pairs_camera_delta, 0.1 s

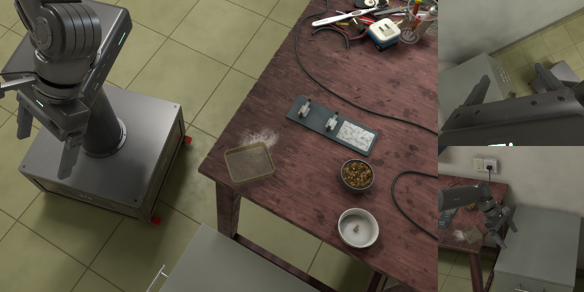R -290 8 698, -38 74 56, -74 -60 29, 98. Camera 928, -1 -44 -90

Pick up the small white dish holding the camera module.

position x=+31 y=+4 z=+8 rotation rx=-1.0 ry=-0.9 rz=-2.9 grip=-12
